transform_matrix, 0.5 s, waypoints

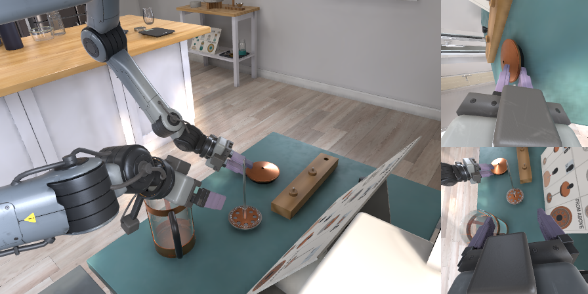R 276 56 214, 19 68 -71, 97 -26 0, 94. L 259 411 26, 86 18 -48, -47 -10 -88, 22. Base. Camera 528 -390 636, -34 77 -53, 93 37 -6
right matrix: 0.184 0.965 0.185 0.276 0.681 -0.261 0.684 0.056 0.709 0.000 -0.705 0.214; gripper: 0.094
left matrix: 0.208 -0.472 0.857 0.259 -0.978 -0.101 0.182 0.411 0.000 -0.876 -0.483 0.026; gripper: 0.022
base: 0.000 0.000 0.000

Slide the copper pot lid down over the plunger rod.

right matrix: 0.184 0.965 0.185 0.276 0.681 -0.261 0.684 0.055 0.709 0.000 -0.705 0.214
left matrix: 0.207 -0.341 0.917 0.260 -0.978 -0.072 0.194 0.410 0.000 -0.937 -0.348 0.035; gripper: 0.000
